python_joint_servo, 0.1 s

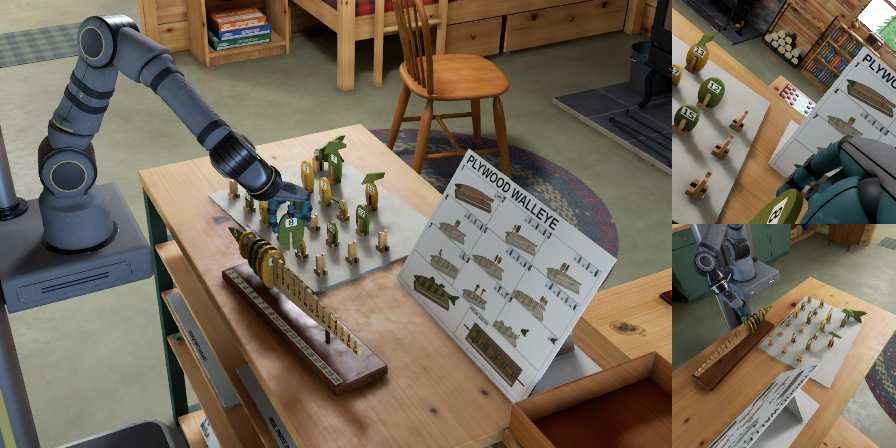R joints 9 19 -48 110 64 53 -85, 404 -262 182, 3 13 -99, 100 -7 2, 29, tips 13 11 104, 13 67 105, 6 38 53. Torso joints 581. Base. Camera -118 -1549 1059, 36 76 -53, 90 -43 0
arm.servo_j([0.151, 0.339, -0.844, 1.917, 1.114, 0.932, -1.487])
arm.gripper.move(0.029)
arm.move_thumb(0.013, 0.011, 0.104)
arm.move_index(0.013, 0.067, 0.105)
arm.move_middle(0.006, 0.038, 0.053)
torso.move(0.581)
base.move(0.000, 0.000, 0.000)

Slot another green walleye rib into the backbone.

arm.servo_j([0.265, 0.408, -0.816, 1.847, 1.113, 1.103, -1.653])
arm.gripper.move(0.014)
arm.move_thumb(0.014, 0.032, 0.101)
arm.move_index(0.014, 0.048, 0.101)
arm.move_middle(0.006, 0.038, 0.052)
